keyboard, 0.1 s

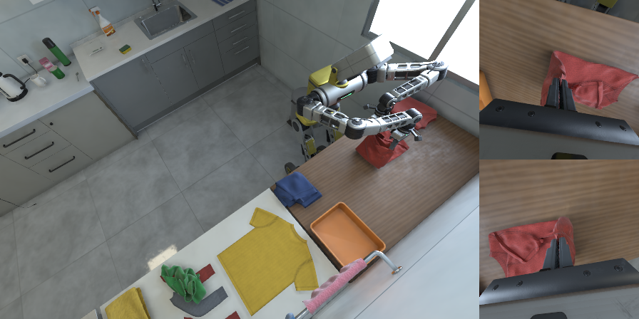R 690 1178 707, -11 97 -21, -81 -21 -54, 4. L 614 1175 821, -10 97 -21, 81 20 56, 4. Base. Camera 1345, -12 86 50, 99 14 0

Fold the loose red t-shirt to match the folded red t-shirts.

R> a2 s1 x4 L> a1 s1 x4 B 0 0 0.4
